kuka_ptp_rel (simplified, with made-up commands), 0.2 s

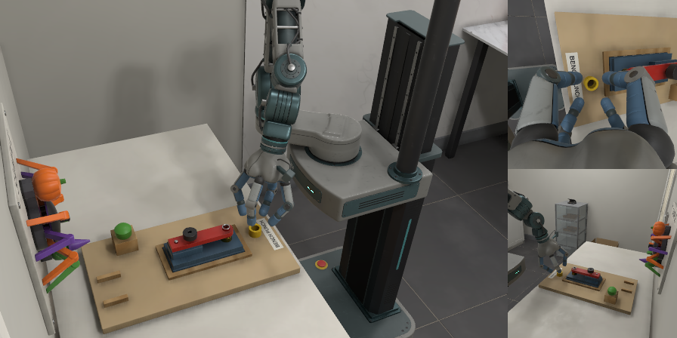R joints 37 -107 -5 142 12 24 111, 361 172 72, 28 23 -93, 67 -75 2, 54, tips 0 -36 157, 36 0 157, 0 36 157, -36 0 158. Torso joints 583. Base. Camera 783 1047 939, -34 -72 -60, -92 40 3

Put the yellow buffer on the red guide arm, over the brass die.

PTP_REL {A1 -0.07, A2 0.08, A3 0.19, A4 0.09, A5 -0.04, A6 -0.27, A7 0.06}
GRIP(53.7)
